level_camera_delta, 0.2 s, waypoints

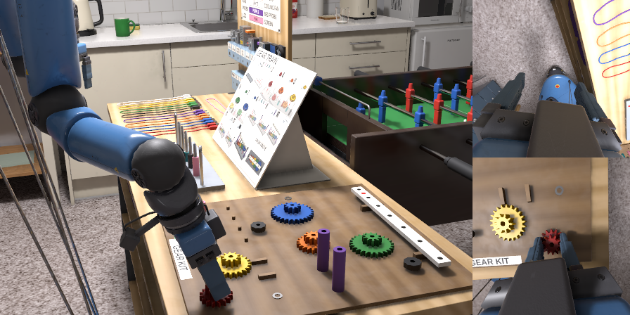R -44 488 782, 32 94 11, 33 0 -95, 33. L -517 370 1759, 0 100 0, 95 0 -32, 94. Base. Camera 524, -1 34 94, 100 3 0

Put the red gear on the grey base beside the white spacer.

R501488501500500500467 L500500500 B500500500
